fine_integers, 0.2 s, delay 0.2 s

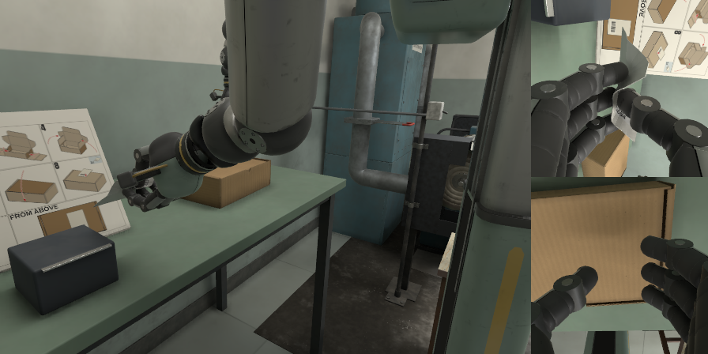R 585 -222 169, 0 -1 -100, -14 -99 1, 35, tips 0 -27 144, 23 25 146, 0 25 146, -23 25 146. L 458 328 169, 85 -21 -47, 46 -11 88, 0, tips 0 7 143, 23 -3 145, 0 -8 146, -23 0 145. Base. Camera 75 722 336, 37 -89 -28, -92 -39 2
58471,-22219,16882,31272,-2273,-7,3491,0,-2715,14449,2303,2532,14634,0,2546,14646,-2303,2548,14635,45784,32757,16916,17025,13385,7920,0,0,657,14331,2303,-280,14477,0,-751,14647,-2303,-19,14506,0,0,0

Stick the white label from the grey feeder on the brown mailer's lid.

58532,-22236,16839,31274,-2276,-13,3517,0,-2711,14420,2303,2544,14615,0,2562,14624,-2303,2561,14617,45955,32791,16764,17033,13383,7910,29,0,355,14220,2303,-290,14431,0,-55,14347,-2303,-1,14505,-12,13,2
